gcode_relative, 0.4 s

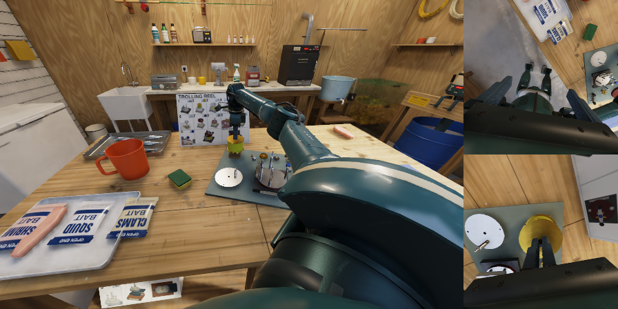R 531 -573 129, 0 0 -100, 62 -78 0, 7. L 353 19 512, 0 0 -100, 0 -100 0, 110. Base. Head -47 35. Camera 90 -65 490, 55 -60 -57, -74 -68 0

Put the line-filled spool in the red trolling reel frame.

T1 G91 G1 X-58.3 Y12.5 Z59.2 A0.0 B0.0 C0.0 S0.2
